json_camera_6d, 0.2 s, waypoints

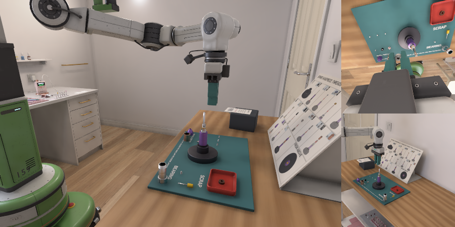R 138 -42 643, 1 96 29, -32 28 -91, 15. Base. Camera 340, 0 -96 -29
{"arm": {"position": [0.138, -0.042, 0.643], "rotation": [0.948, 0.086, -0.307, -0.318, 0.281, -0.905], "gripper": 0.015}, "base": [0.000, 0.000, 0.000]}

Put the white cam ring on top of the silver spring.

{"arm": {"position": [0.106, -0.023, 0.609], "rotation": [0.950, 0.085, -0.300, -0.311, 0.282, -0.908], "gripper": 0.011}, "base": [0.000, -0.001, 0.000]}
